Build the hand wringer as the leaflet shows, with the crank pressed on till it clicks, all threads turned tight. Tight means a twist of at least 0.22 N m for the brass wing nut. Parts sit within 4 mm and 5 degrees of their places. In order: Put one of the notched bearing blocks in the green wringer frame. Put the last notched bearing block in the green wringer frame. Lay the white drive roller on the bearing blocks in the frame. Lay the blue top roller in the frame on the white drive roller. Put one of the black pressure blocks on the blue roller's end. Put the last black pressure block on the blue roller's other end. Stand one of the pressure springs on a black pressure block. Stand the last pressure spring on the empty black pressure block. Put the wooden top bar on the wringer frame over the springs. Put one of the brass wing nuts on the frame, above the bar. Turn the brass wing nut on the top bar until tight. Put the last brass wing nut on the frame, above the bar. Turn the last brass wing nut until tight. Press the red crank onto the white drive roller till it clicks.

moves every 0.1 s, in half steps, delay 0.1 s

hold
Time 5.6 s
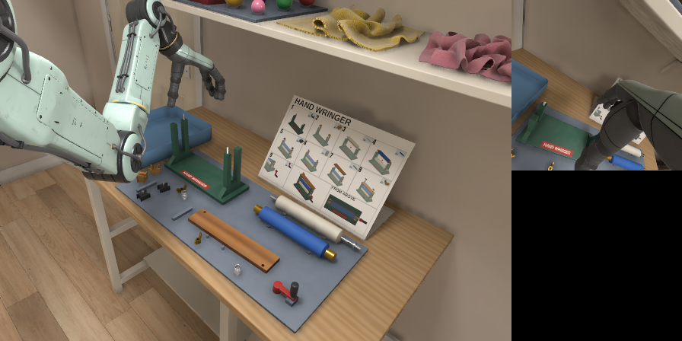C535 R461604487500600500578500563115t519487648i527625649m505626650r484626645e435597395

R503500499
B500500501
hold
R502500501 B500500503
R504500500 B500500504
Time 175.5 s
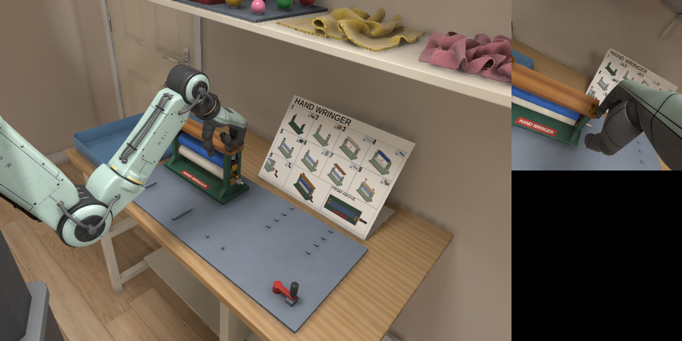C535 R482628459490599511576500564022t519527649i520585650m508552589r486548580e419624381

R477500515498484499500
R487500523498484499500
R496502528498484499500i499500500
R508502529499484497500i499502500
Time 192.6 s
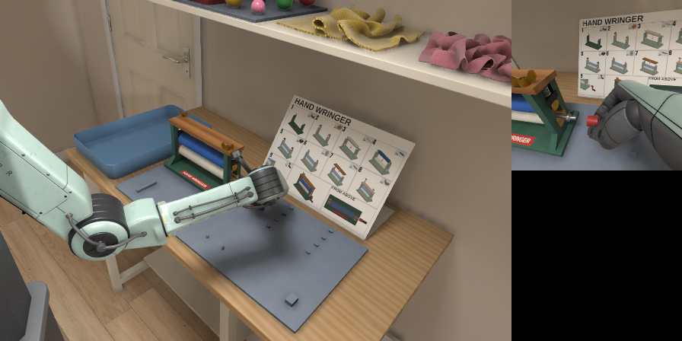C535 R506661456455577546575504566000t521543647i522569649m508554576r486552568e433621371

R487510518
R494502504
hold
hold
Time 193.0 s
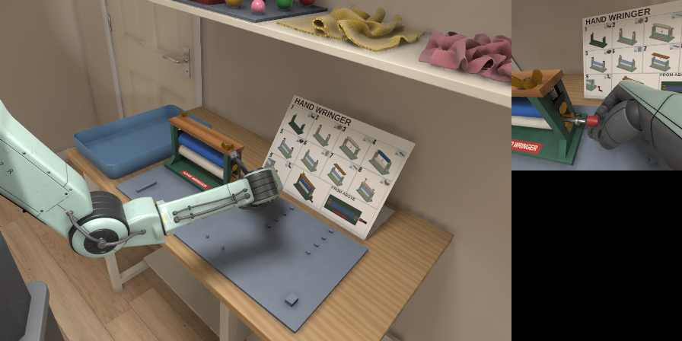C535 R503663461454574549575503566000t521543647i522569649m508554576r486552568e432621373

R495502502500496500500
R491502507502492501500
R490502509
R490500509
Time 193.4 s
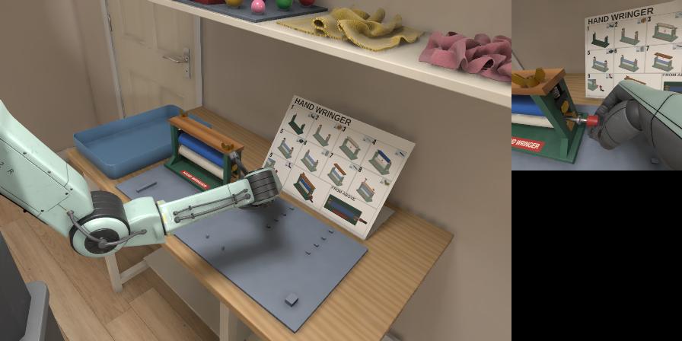C535 R502664462453574548573503568000t521543647i522569649m508554576r486552568e432621373

hold
hold
hold
R494500504
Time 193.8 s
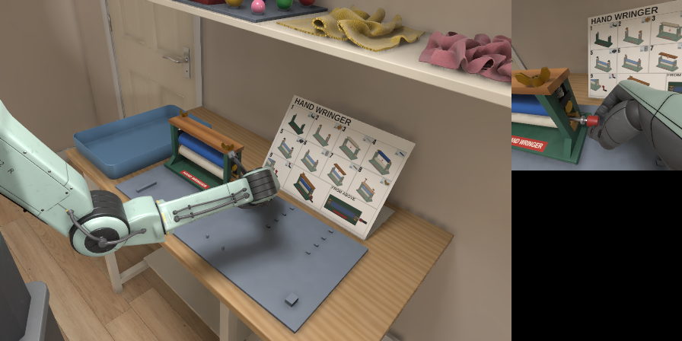C535 R501664463452574548573503568000t521543647i522569649m508554576r486552568e432621373

R488500508
R488500510
R490500509
R491500507
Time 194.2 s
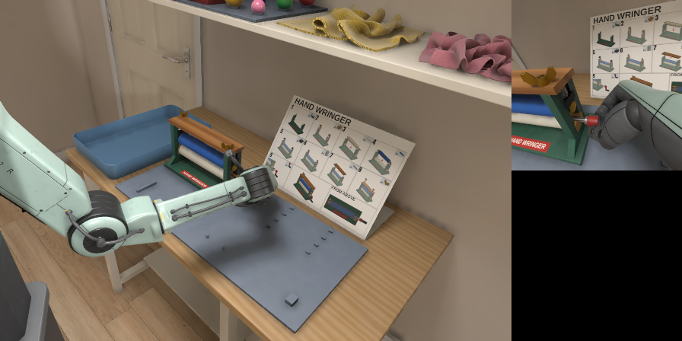C535 R499664464452574548573503568000t520543647i522568649m508554576r486552568e431622374

hold
R493502508
hold
Rt506529488
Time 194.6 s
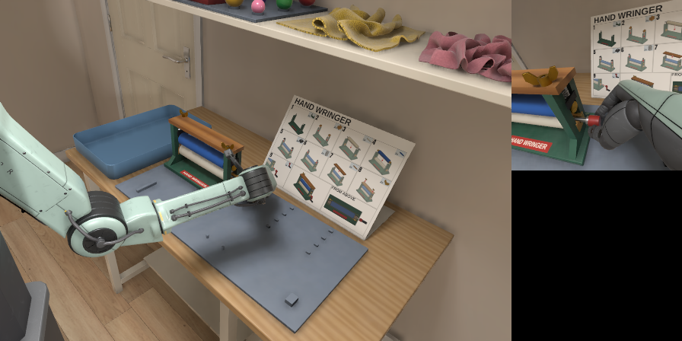C535 R498665465452574547573504568000t521546646i522566648m508554576r486552568e430622374

R503492499
R504490495
R507490492
R510492491
